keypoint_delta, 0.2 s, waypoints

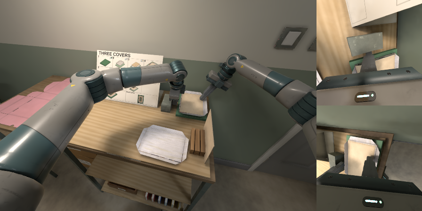R 270 480 622, -41 91 10, 88 42 -22, 0. L 100 488 584, 8 94 33, 22 -34 91, 0. Base. Camera 535, 0 66 75, 100 0 0

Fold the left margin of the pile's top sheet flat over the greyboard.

R500507500501500500501500500 L506497499500500500500500500 B500500500
